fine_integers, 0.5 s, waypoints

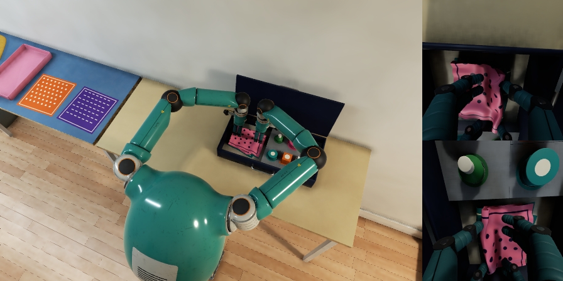R 544 -173 64, 1 0 -100, -100 -1 -1, 31, tips 0 -24 146, 12 24 146, -12 24 147. L 545 -67 61, 0 0 -100, 100 0 0, 31, tips 0 25 145, 12 -23 147, -12 -23 146. Base. Camera -222 -286 1329, 45 22 -87, 38 -92 -4
54446,-17291,6380,-22258,22081,-66,3102,0,-2448,14562,1152,2375,14643,-1152,2353,14674,54483,-6685,6116,22193,22227,30,3078,0,2458,14536,1152,-2319,14652,-1151,-2341,14646,0,0,0

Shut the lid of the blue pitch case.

50802,-21587,15015,-22269,22093,-58,5933,0,-3861,14570,1151,3711,14675,-1152,3724,14684,52929,-6779,17001,22000,22015,402,3026,0,2435,14535,1152,-2330,14668,-1151,-2332,14647,-4,15,0
